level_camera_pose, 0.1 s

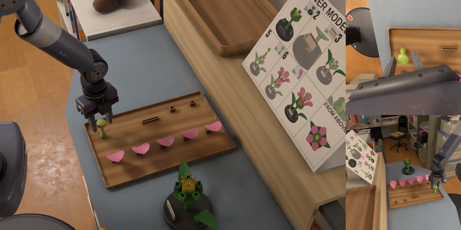R -213 1028 933, 1 100 0, 77 0 64, 43. Base. Camera 1098, 0 73 68, 100 0 0
R447757483501600500577500564043 B500500500

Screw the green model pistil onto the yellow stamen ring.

R447757483501600500577500564023
